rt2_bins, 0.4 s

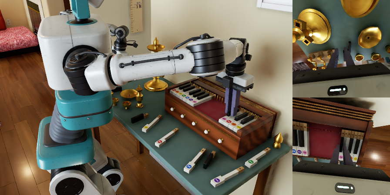R 574 -181 135, 9 1 -100, 30 -95 2, 15. L 237 425 70, -19 3 -98, 20 -98 -7, 24. Base. Camera 27 -876 658, 25 84 -48, 96 -29 -2

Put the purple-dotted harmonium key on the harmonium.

0 126 127 139 128 128 128 226 128 128 128 128 128 128 208 128 128 128
